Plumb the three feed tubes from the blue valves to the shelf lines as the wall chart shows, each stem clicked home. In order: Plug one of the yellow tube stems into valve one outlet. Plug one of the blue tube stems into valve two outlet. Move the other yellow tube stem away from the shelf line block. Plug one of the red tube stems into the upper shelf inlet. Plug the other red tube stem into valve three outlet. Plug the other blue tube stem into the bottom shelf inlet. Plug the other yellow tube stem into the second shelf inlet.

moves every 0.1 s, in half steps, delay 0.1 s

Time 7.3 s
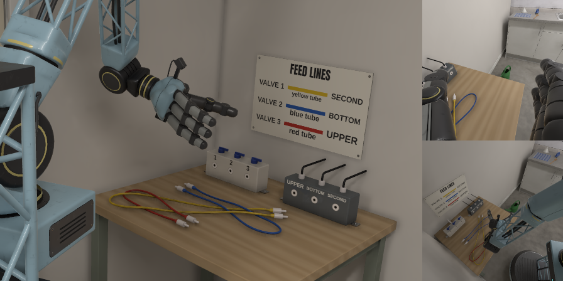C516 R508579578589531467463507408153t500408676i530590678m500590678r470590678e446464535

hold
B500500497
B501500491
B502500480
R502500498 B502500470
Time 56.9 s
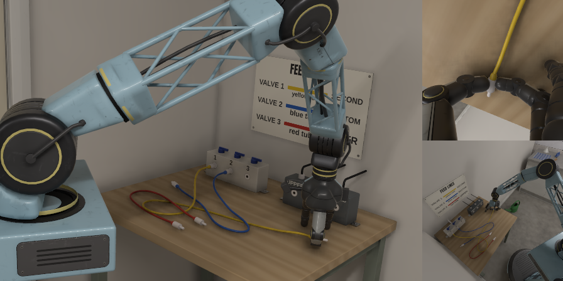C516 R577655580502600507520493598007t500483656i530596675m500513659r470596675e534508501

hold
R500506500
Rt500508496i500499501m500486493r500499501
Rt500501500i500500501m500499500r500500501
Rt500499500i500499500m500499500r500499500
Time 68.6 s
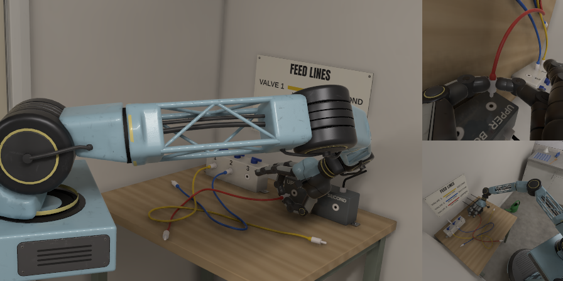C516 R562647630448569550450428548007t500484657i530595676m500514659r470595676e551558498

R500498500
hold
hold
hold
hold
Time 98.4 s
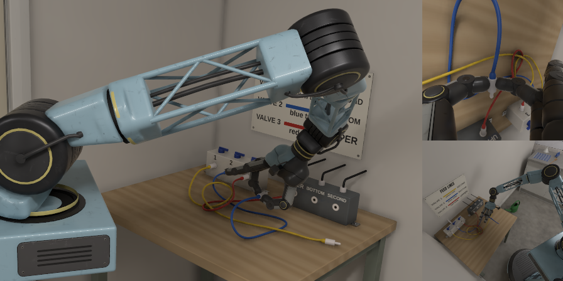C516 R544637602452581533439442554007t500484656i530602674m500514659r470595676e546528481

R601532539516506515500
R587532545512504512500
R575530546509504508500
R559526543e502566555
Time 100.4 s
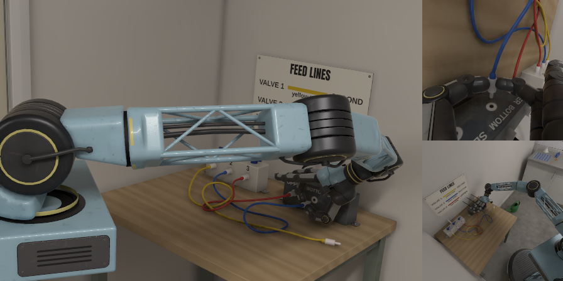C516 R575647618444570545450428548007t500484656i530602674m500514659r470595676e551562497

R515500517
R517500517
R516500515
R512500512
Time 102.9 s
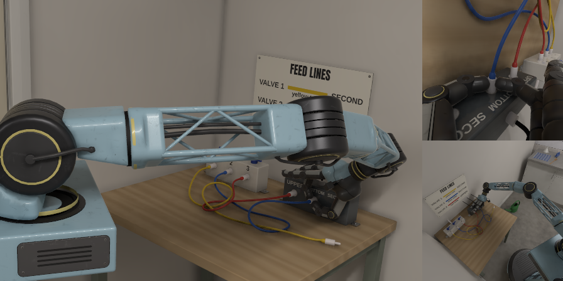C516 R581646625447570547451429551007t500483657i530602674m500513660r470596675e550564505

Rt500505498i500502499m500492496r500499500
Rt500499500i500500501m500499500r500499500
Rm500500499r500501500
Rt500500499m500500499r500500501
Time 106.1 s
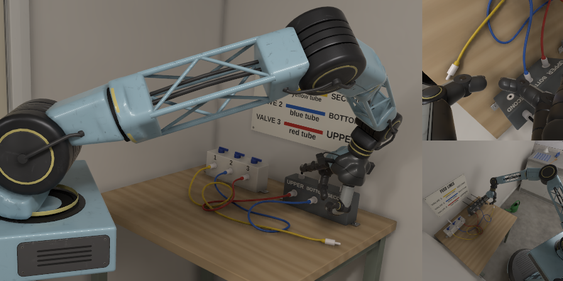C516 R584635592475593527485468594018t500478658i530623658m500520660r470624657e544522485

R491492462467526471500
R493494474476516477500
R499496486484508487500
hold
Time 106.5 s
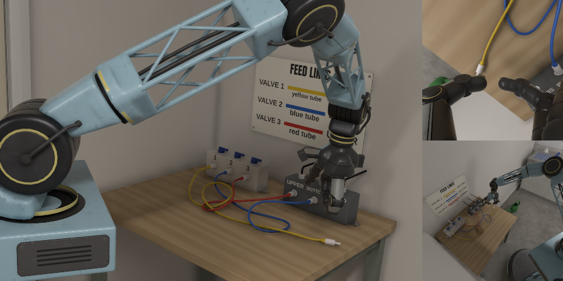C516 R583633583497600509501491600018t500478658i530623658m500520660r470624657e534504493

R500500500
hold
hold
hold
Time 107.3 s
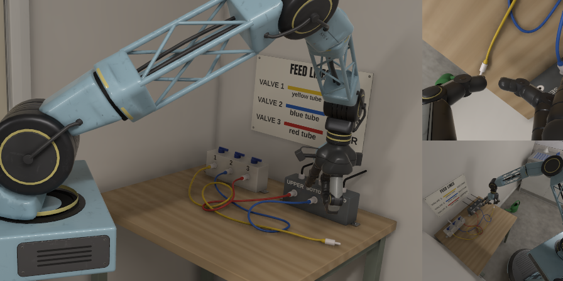C516 R583633583500600505502495600018t500478658i530623658m500520660r470624657e532503495

hold
hold
hold
R503504494500516498500
R506510489500534498500
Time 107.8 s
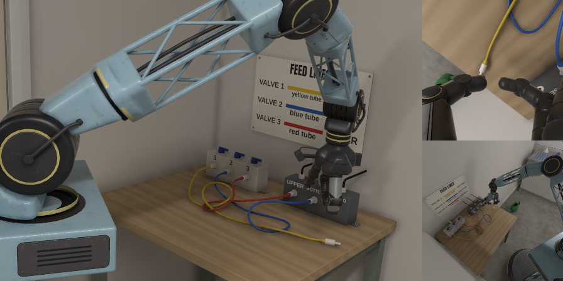C516 R583633583500600505502495600018t500478658i530623658m500520660r470624657e532503496

R511516484500554500500
R514524480500564500500
R511540484500552500500
R504552491500532500500
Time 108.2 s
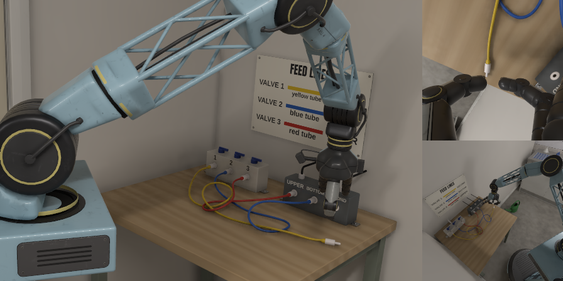C516 R585636580502600505535495594018t500478658i530623658m500520660r470624657e530501498

R501564496e518532513
R501566496e520536512
R500560498e518534511
R500552500500500498500e514530513
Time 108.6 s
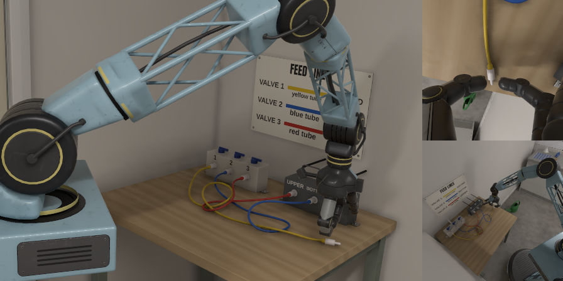C516 R585648578502600505548495588018t500478658i530623658m500520660r470624657e533506502

R500536502
R500522500
R500506500
hold
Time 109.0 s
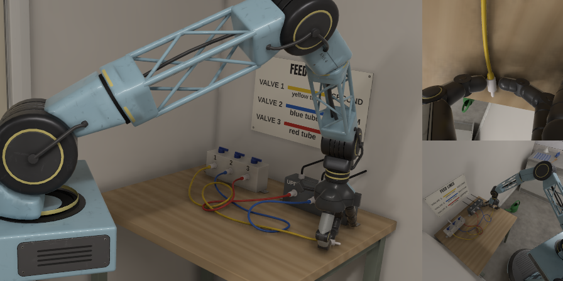C516 R585656579503600505548495588018t500479657i530623658m500520660r470624657e535511504

Rt500499501
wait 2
Rt500502501m500497500
Rt500504501m500495500
hold
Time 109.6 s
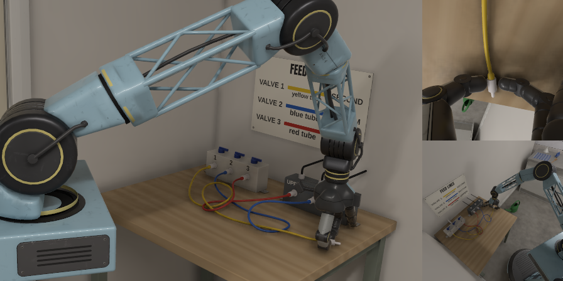C516 R585656578503600505548495588017t500479657i530623658m500519660r470624657e535511504

Rt500503501m500495500
Rt500501499i500501499m500495497
Rt500507496i500498502m500484491r500497503
Rt500514491i500494505m500476483r500493506
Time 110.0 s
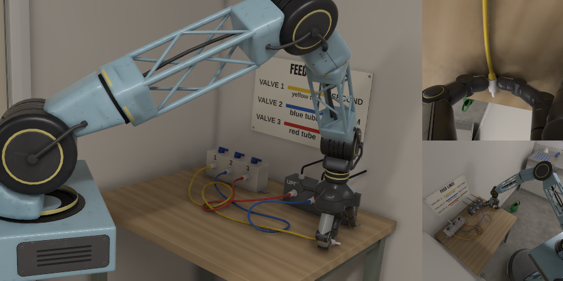C516 R585656578503600505548495588011t500482657i530623658m500516660r470624657e535511504

Rt500515491i500491507m500475483r500491508
R500498500t500517491i500491507m500474483r500492506
R500492500t500516492i500494504r500491506
R500482498i500496503r500494504
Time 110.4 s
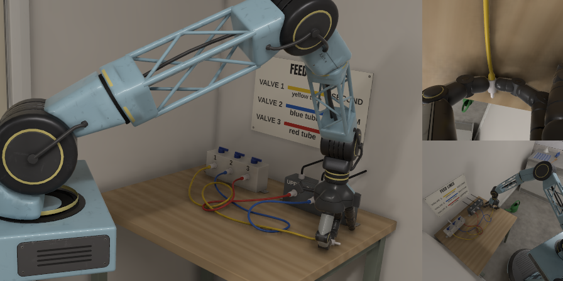C516 R585656579503600505548494588007t500483656i530613667m500513658r470615665e535511504

R500466498i500498501
R500460500
R500462500
R500478500i500496502r500504498
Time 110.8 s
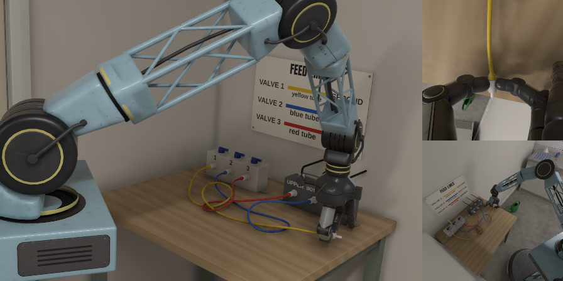C516 R585651578503600505548494588007t500483656i530608670m500513659r470604673e534507502

R500488500i500494503
Rt500516490i500494504
Ri500494503
Rr500499500
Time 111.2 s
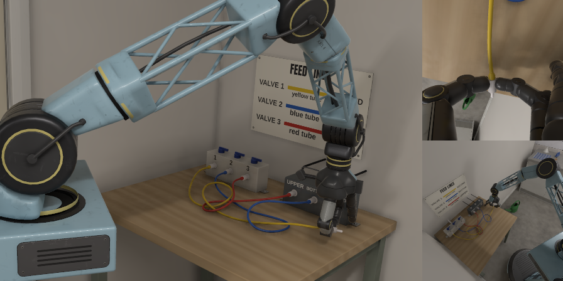C516 R585648578503600505548494588007t500483656i530603673m500513659r470607671e533505502

Ri500498501r500498501
Ri500497501r500497502
Rm500474484r500495503
R496498497r500497502
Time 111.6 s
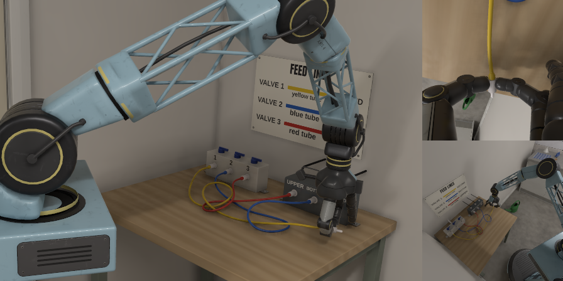C516 R585648578503600505548494588007t500483656i530597675m500513659r470605672e533505502

R487496494504496499500i500498501r500499500
R474490487511488496500
R461484483522478492500m500474483r500499500
R452480483528468489500r500496502
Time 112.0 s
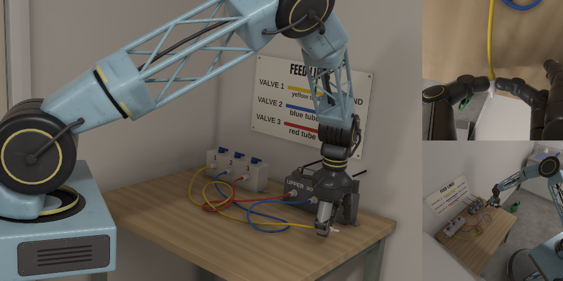C516 R582647577504599510543489590007t500483656i530595676m500513659r470603673e532503499

R453482489534458490500e496474410
R461484501538452493500r500496502e510498404
R477490512537450497500e529534398
R492494521535450500500e548570395
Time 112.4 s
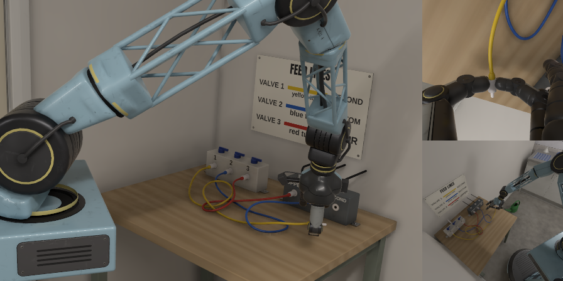C516 R573643577505594534514466593007t500483656i530595677m500513659r470599675e530497483

R503498529532448502500r500498501e557598399
R512498537530448503500e558614417
R515500541527448507500e555624443
R523504549527446509500e553628479
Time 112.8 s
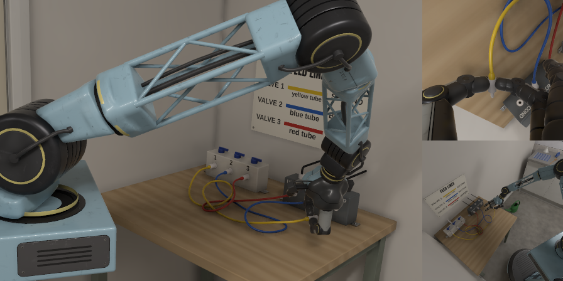C516 R573642583489586550482448584007t500483656i530595677m500513659r470597676e540512466

R533508555526444511500e549626519
R538510560524446513500e542620557
R539512562518452511500e535618578
R537514562514460511500
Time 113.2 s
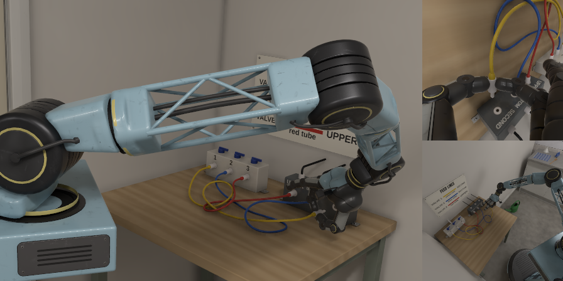C516 R579643594463575554458434562007t500483656i530595677m500513659r470597676e549536468

R535514553510470510500
R532516545507480507500
R525512531504490503500
R515508519500496500500
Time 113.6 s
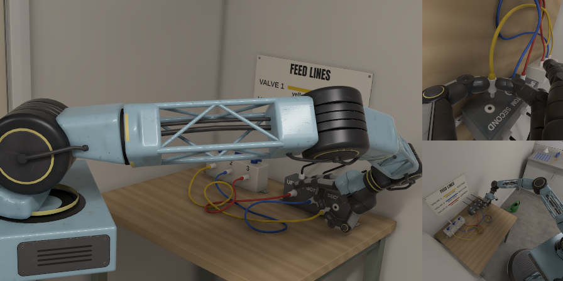C516 R586646604448569550451428549007t500483656i530595677m500513659r470597676e552556485

R507504507
hold
hold
hold
hold
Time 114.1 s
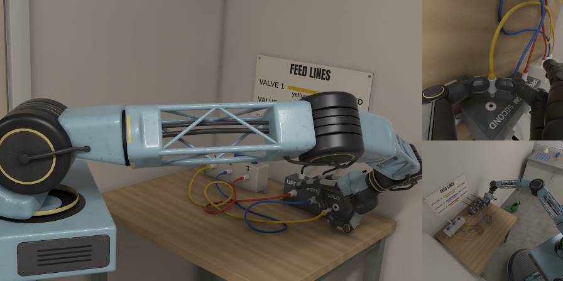C516 R587647606448570549450428548007t500483656i530595677m500513659r470597676e552559490

hold
hold
R500498500
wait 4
R506500503500500502500
R511500508497502504500
R516502515495502503500
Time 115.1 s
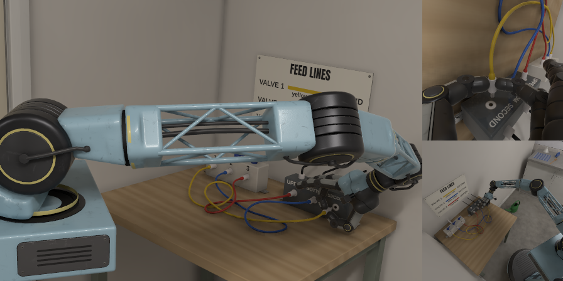C516 R588647606447569549451428549007t500483656i530595677m500513659r470597676e552559490

R517502517495502503500
R517502517
R516502515
R510500510
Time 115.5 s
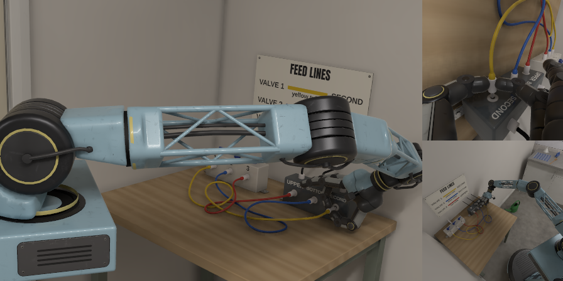C516 R591647610446569548453428551007t500483656i530595677m500513659r470597676e551563497

R507500507
R506500503
R504500503
hold
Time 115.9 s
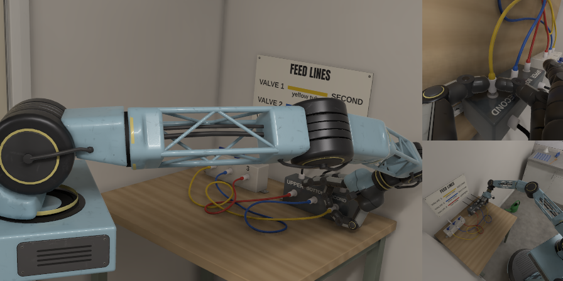C516 R592647611447569548453428551007t500483656i530595677m500513659r470597676e551564500

hold
hold
R504500503
R507500505
R512500510
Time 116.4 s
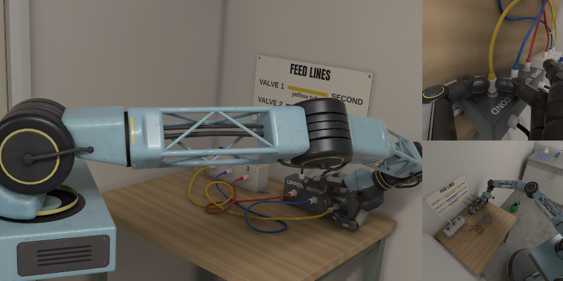C516 R593647611447569548453428551007t500483656i530595677m500513659r470597676e551564500

R514500513
R516500515
R516502513
hold
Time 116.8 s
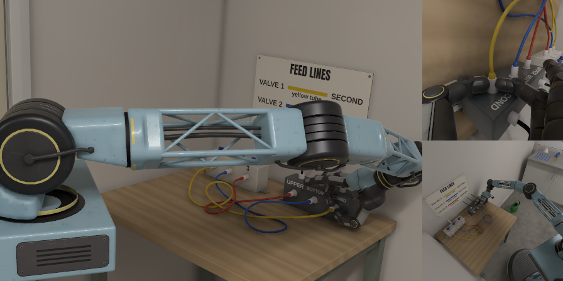C516 R594647613446569548452428550007t500484656i530595677m500513659r470597676e550566504

hold
R507500505
R502500500
R500500498
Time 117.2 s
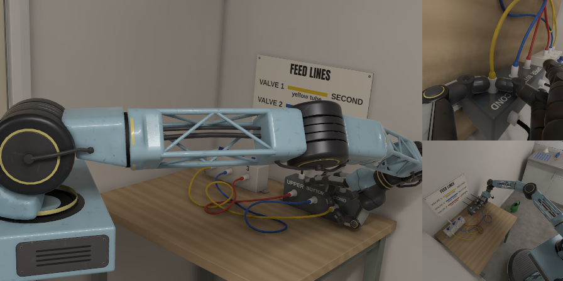C516 R594647613447569548452428550007t500484656i530595677m500513659r470597676e550567504

R500502498498502502500
R500502498
hold
R501502496
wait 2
Rt500508496m500485492r500499500
Rt500499500m500499500r500499500
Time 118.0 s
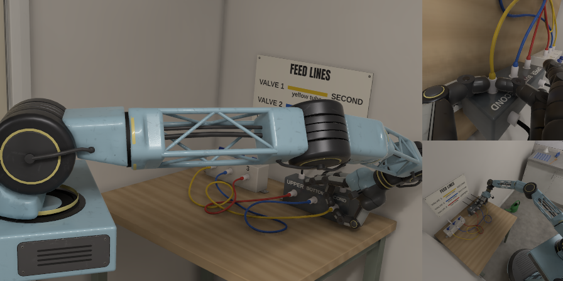C516 R594647612447569548452428550007t500484656i530595677m500514659r470597675e550566503

Rm500499500r500500501
Rm500500499r500500501
R500502500t500499499r500499500
Rt500499500m500500499
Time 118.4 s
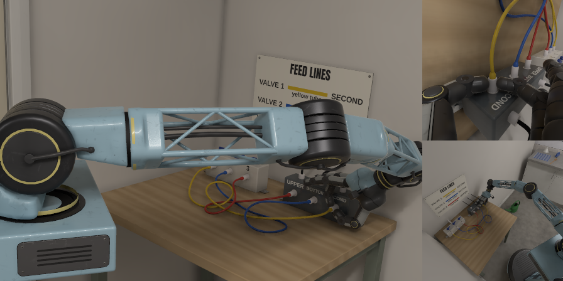C516 R594647612447570548452428551010t500483656i530595677m500516660r470599675e550566503

Rt500496500m500502499
Rt500495500
Rt500497500m500502500
Rt500499500m500501500r500498501
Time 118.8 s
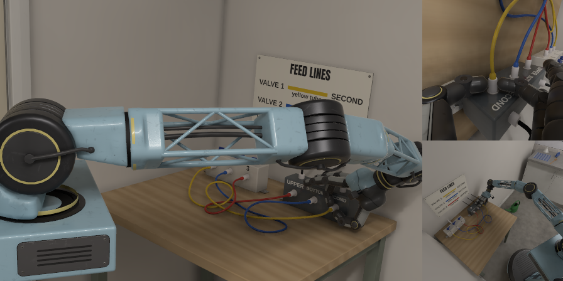C516 R594647612447570548452428551015t500480656i530595677m500518659r470599675e550566503

R503496496t500501500
R507490493r500498502
R515478484r500498502
R523464474m500499500r500498501
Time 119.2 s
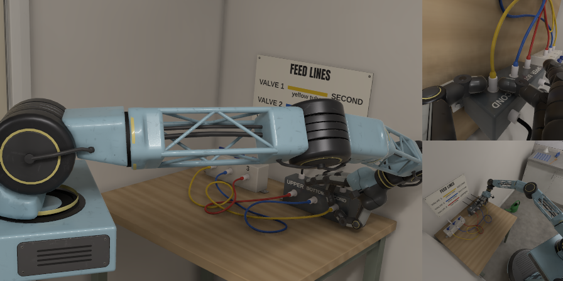C516 R595646611447570548452428551016t500479656i530595677m500519659r470598676e550565502

R526460468r500499500
R524464472t500500501i500512493m500501501r500512493
R513476482i500517491r500517490
Rt500499501i500520488r500516490
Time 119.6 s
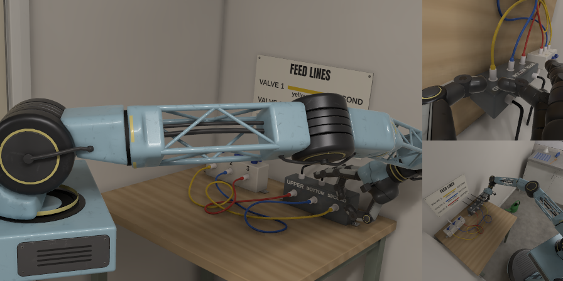C516 R599639606447570548453428551016t500479657i530601673m500518660r470603673e551562500

R501498496i500516489r500515490
Ri500512490r500513490
R500500500i500508493
R498498500t500500501i500505496r500505496
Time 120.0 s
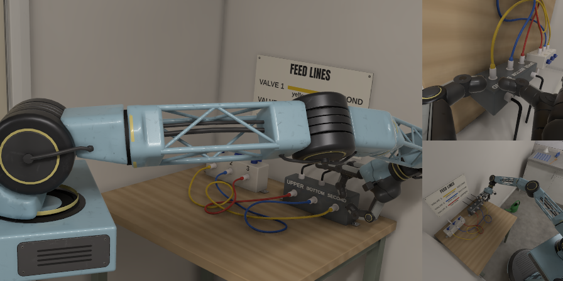C516 R600638605447570548453428551018t500479657i530620660m500519660r470621660e551562499

R493488495i500503498
R486474485r500501499
R475450471500502498500
R463432459501504496500
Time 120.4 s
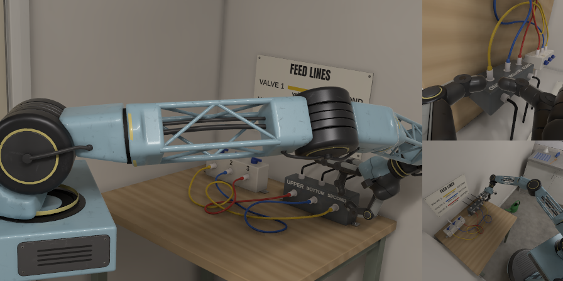C516 R598635603447570548453428551018t500478658i530625657m500519660r470624658e551559497

R455424449503506494500r500502498
R451424448504508491500e487402386
R449426448504512489500
R443424443507514485500
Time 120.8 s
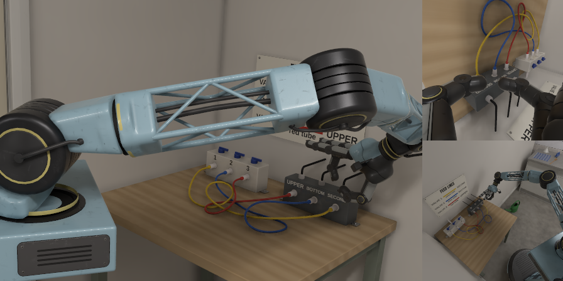C516 R589621594454572552452430553018t500478658i530625657m500519660r470623659e550540477

R440422438507516483500
R440422438507516483500
R442424440507516483500
R452438451507512485500
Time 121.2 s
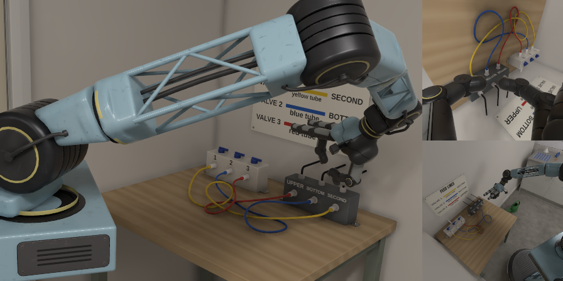C516 R578605582469574560450434556018t500478658i530625657m500519660r470623659e540517454

R466456463504508491500
R483478483503504496500
hold
hold
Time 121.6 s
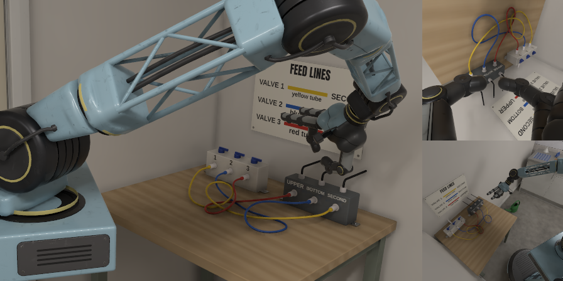C516 R571598576477574563449436557018t500479658i530625657m500519660r470623659e530504442

hold
hold
hold
hold
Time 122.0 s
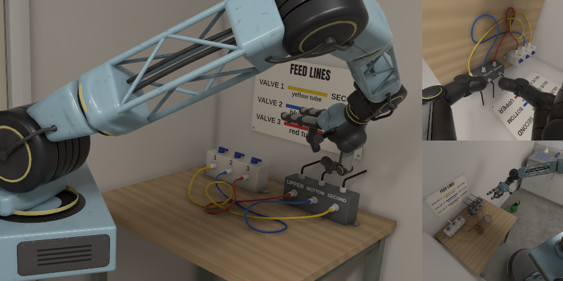C516 R572598576477574563449435557018t500478658i530625657m500519660r470623659e530504441

hold
hold
hold
hold
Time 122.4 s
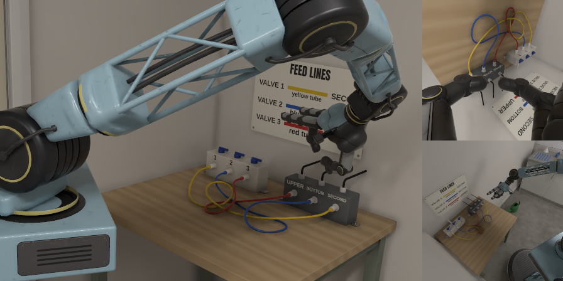C516 R572598576477574563449435556018t500479658i530625657m500519660r470623659e530504441

hold
hold
hold
hold
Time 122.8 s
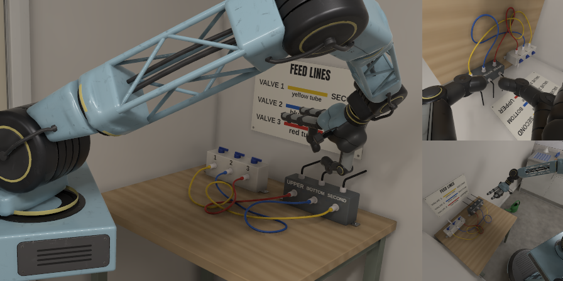C516 R572598576477574563449435556018t500478658i530625657m500519660r470623659e530504441

done
